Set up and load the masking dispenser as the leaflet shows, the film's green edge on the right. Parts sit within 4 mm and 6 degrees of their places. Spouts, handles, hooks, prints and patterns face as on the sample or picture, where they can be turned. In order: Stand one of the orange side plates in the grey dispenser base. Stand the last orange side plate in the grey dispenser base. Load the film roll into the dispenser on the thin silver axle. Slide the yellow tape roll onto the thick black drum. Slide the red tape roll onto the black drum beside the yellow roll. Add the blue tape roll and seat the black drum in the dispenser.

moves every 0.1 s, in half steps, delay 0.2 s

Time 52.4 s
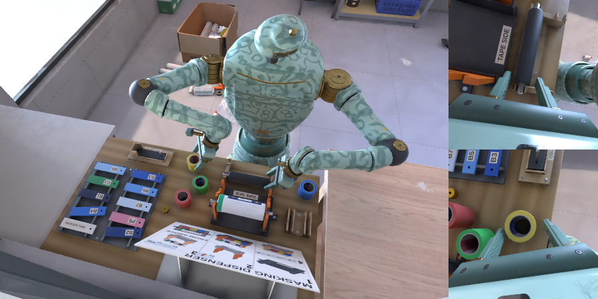C555 R459732398451587493486500599080e421661424 L530733373452587512524499597052e629688375

R496508500500500500500
hold
L500500500
R501498502500500500460 L500500500500500500460
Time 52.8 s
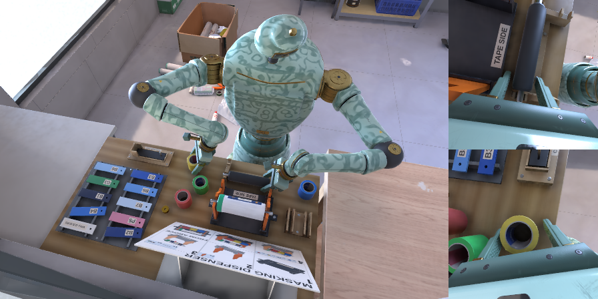C555 R456737397451587493486500599080e420664425 L528737373452587513524499597052e627690374

R501498502500500500460 L501500502500500500460
R500498500500500500460 L501498502500500500460
R500500500500500500490 L501498502500500500490
R501498502500500500490e505494497 L501498502500500500490
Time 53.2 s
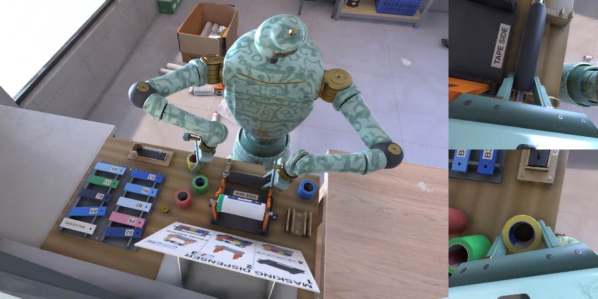C555 R456737397451587493486500599059e420664425 L528737373452587513524499597037e627690374

R501498502500500500490 L501498502500500500490
hold
hold
hold
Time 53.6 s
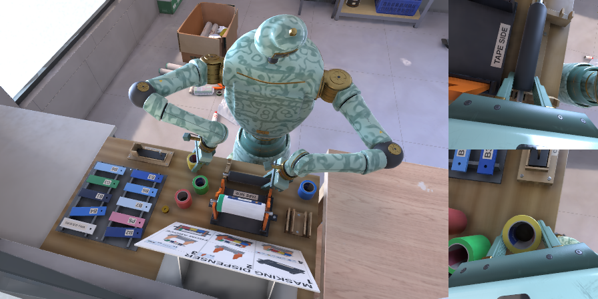C555 R456737397451587493486500599059e420663425 L528737373452587512523499597037e627690374

hold
R501488502 L500490500
R503476501499500498500 L503478501
R505460497498500492500 L515462495496500502500
R511450495495500485500 L532450487492500502500
R519444489493500475500 L553444476488500503500
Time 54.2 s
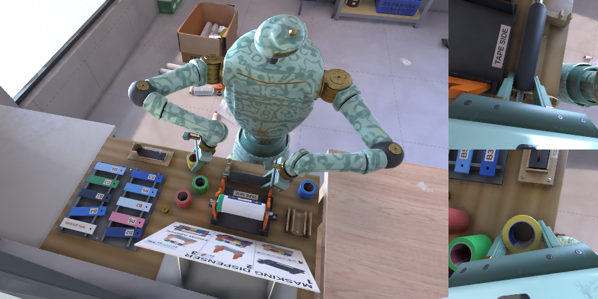C555 R456735397452587493486500599059e420662425 L528735373452587513524499597037e627689374

R524444485492500468500 L571444467484500503500
R526444481489500463500 L578444459480500505500
R526446481489500461500 L575440458478500506500
R526446481489500461500 L564430457480500505500
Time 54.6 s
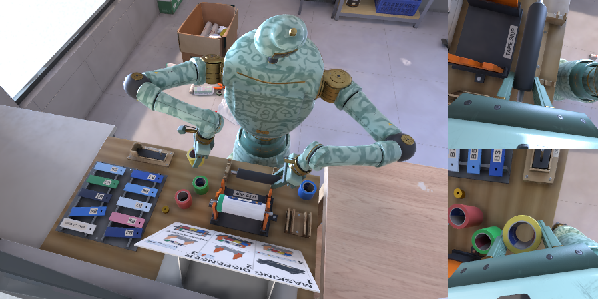C555 R460724395467594489486507599059e415660433 L538725368451587505523507597037e637683379

R526442481489500461500 L550420457480500505500
R526442481489498461500 L527414459478500506500
R526444481489498461500 L502412466478500506500
R528444480488500459500 L473416475480500505500
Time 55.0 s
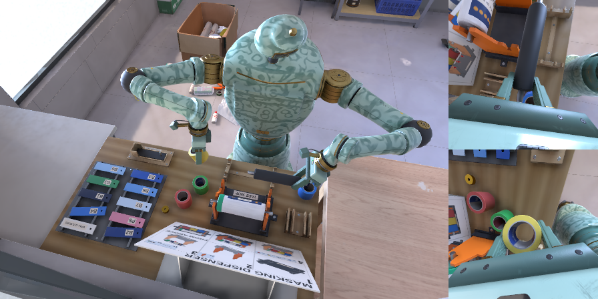C555 R465713391493598481490518598059e409662442 L552710359447585493523522595037e648677387

R531448477488500459500e489512523 L453426484482500504500e463466473
R536460472489500461500 L455444492484500503500e468470478
R544472466489498461500 L467462495488500503500e475478485
R550484461488498459500 L484482499
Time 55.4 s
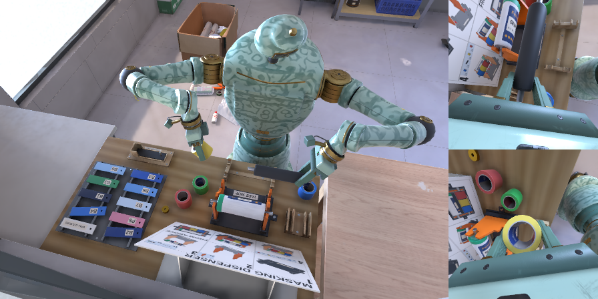C555 R471701387521594473495528596059e406665447 L548694353445581481522536590037e645671384

R552488456488500459500
R550490457488500459500
R551486459488500459500 L501498502
R551478459488498459500
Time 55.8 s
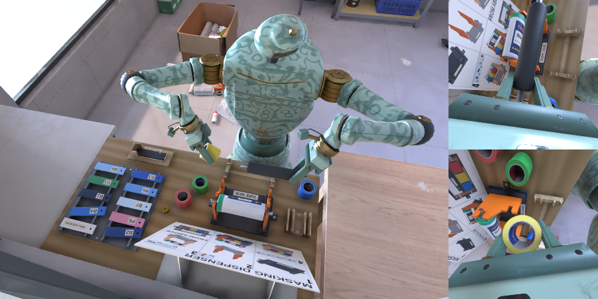C555 R479697380543584467502535594059e406671446 L544689352444579477522541588037e641668382

R549470459489498461500
R546468461489500463500
R540468468490500465500
R530474475491500471500
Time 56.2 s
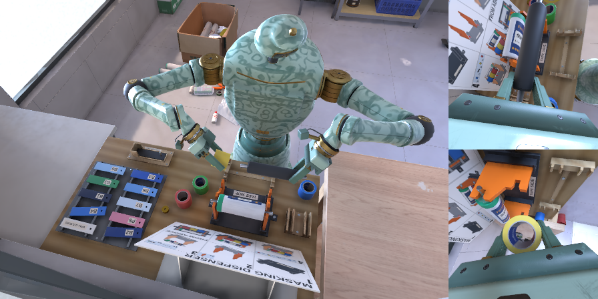C555 R491693370567563461514541590059e407678442 L544689352444579477522541589037e641668382

R521482484493500481500
R510490493
R504496498498500496500
hold
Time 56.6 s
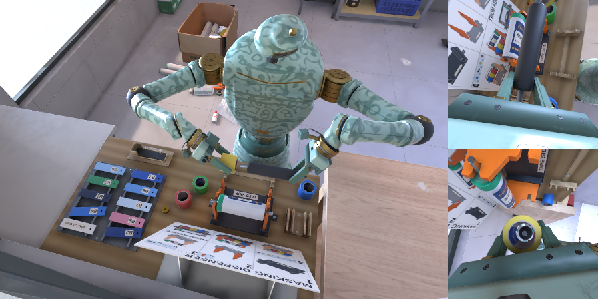C555 R497688364578546458522543588059e409683439 L544689352444579477522541589037e641668382

hold
R509498500
R517498499500498500500
R528500498
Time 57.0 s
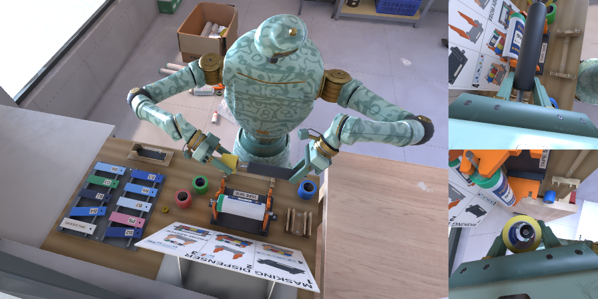C555 R498687363579544458523543587059e409684439 L544689352444579477522541589037e641668382

R533500496500498500500
R535498495
R531496495e512492479
R529498495e511492482
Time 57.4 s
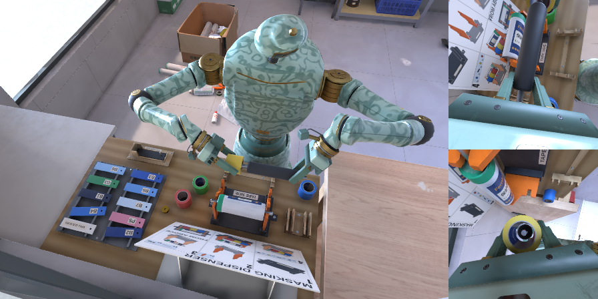C555 R503688363580544459522543588059e411684435 L544689352444579477522541589037e641668382

R529498495e514494478
R534498493e517496475
R540498492e520496471
R540498492e523494469
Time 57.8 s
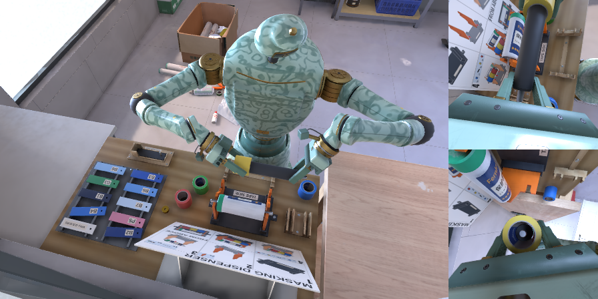C555 R508687361579544459522543588059e414683431 L544689353444579477522541588037e641668382

R537498494e520496476
R524498495e514498483
R515500500e508498490
R507500501
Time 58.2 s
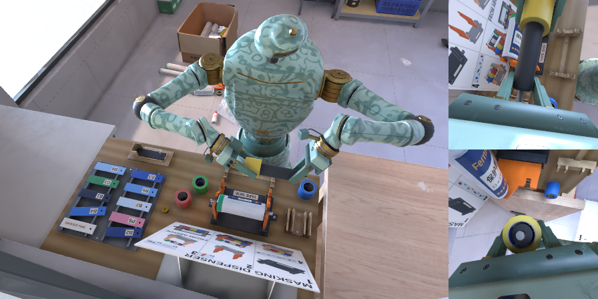C555 R517687359579544459522543588059e418681425 L544689352444579477522541588037e641668382

hold
hold
hold
R501500502500498500515
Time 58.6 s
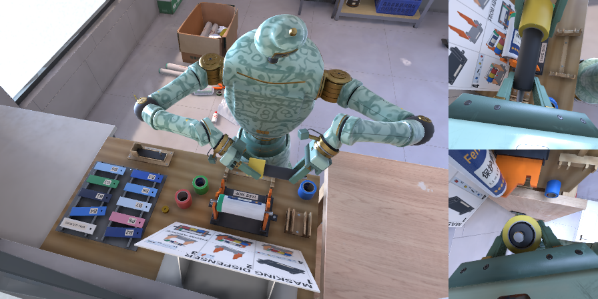C555 R519687358579544458522543588059e420681423 L544689353444580477522541588037e641668382

hold
R501498502
hold
R498496501
R490494507
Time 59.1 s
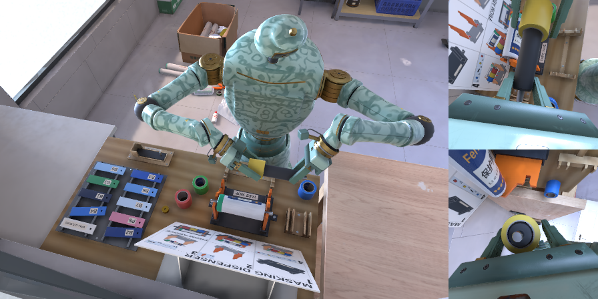C555 R519687359580544459521543588074e420681423 L544689352444580477522541588037e641668382

R477488513
R460476523
R446470527500502500500
R436476528503504501500
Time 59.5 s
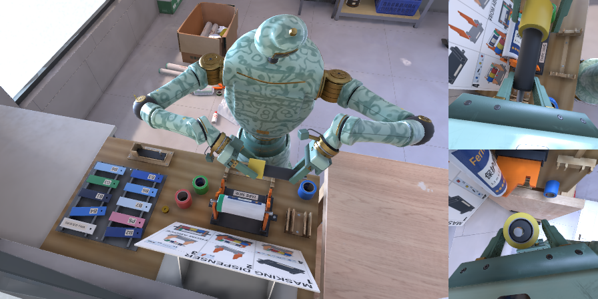C555 R516686360580544459521543588074e418681425 L544689352444580477522541588037e641668382

R429492522508506503500
R422518512514512507500
R419542500520516510500
R415558493526518512500
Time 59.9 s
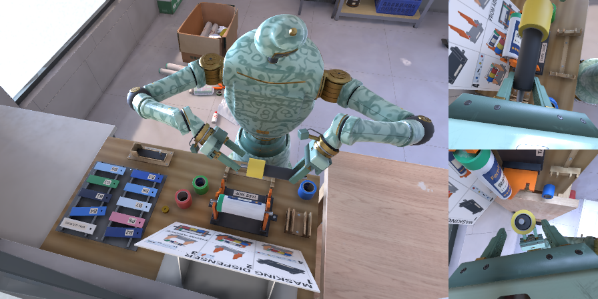C555 R502682365578547458524540588074e411680435 L544689352444579477522541588037e641668382

R416564490526520512500
R414566489526522514500
R412566490526522514500
R412566490526522514500
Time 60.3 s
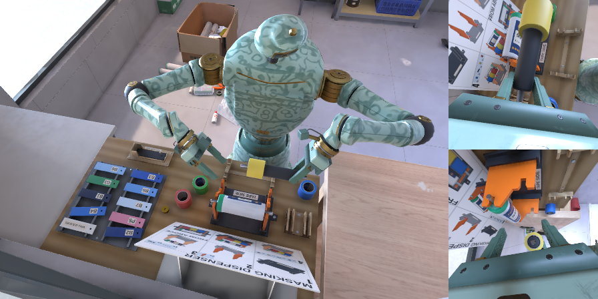C555 R484695364567560457534527590074e407680443 L544689352444580477522541589037e641668382

R414566491526522514500
R413566492526522514500e497494508
R413564492526520512500e499494503
R415562493526520512500
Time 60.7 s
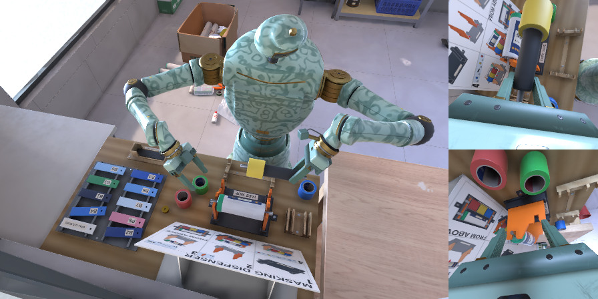C555 R466708362554574460546513588074e405680447 L544689352444580477522541588037e641668382

R424558493524520513500 L501498502501500502500
R443544496518516509500 L501498502
R462528498512510508500
R480512500
